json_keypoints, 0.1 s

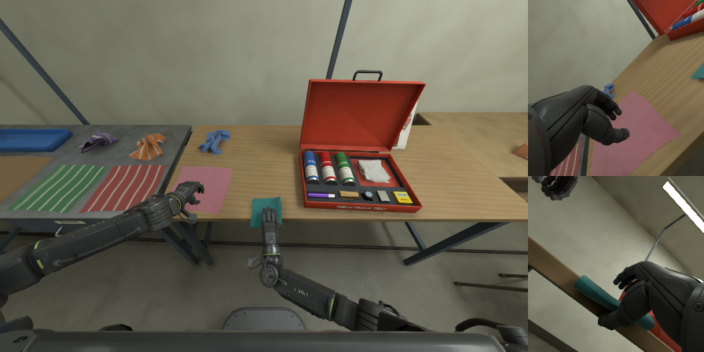R 464 -5 7, 90 5 -42, 42 2 91, 56, tips 12 5 105, 18 73 105, 3 73 105, -11 74 102, -23 75 92. L 498 238 102, 34 -6 -94, -93 16 -34, 24, tips 13 -21 105, 18 -58 105, 3 -57 105, -10 -58 102, -23 -60 92. Base. Head 0 49. Camera 131 2 636, 66 0 -75, 0 -100 0
{"right": {"points": [355.2, -10.5, 57.6, 447.7, -5.4, -27.6, 479.7, -3.7, 40.8], "thumb": [12.4, 5.2, 104.5], "index": [17.7, 73.2, 105.0], "middle": [3.4, 73.4, 105.1], "ring": [-10.9, 73.5, 102.4], "little": [-23.1, 75.2, 91.6]}, "left": {"points": [457.3, 245.1, 214.7, 477.1, 241.7, 94.3, 518.1, 234.5, 109.4], "thumb": [13.0, -20.6, 104.9], "index": [17.8, -57.7, 105.1], "middle": [3.3, -57.3, 105.1], "ring": [-10.4, -58.3, 102.4], "little": [-23.1, -59.9, 92.1]}, "base": [0.0, 0.0, 0.000], "head": [0.002, 0.851]}

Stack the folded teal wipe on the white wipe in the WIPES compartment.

{"right": {"points": [354.9, -10.3, 67.5, 447.8, -4.9, -17.1, 479.4, -3.4, 51.3], "thumb": [12.5, 5.9, 104.5], "index": [17.6, 73.1, 105.0], "middle": [3.5, 72.9, 105.1], "ring": [-10.9, 73.3, 102.4], "little": [-22.9, 74.9, 91.5]}, "left": {"points": [457.4, 245.0, 214.6, 477.0, 241.7, 94.2, 518.3, 234.4, 109.4], "thumb": [12.8, -19.9, 104.6], "middle": [3.4, -57.5, 105.3], "ring": [-10.4, -58.4, 102.4], "little": [-23.1, -60.0, 92.2]}, "base": [0.1, 0.0, 0.000], "head": [0.004, 0.850]}
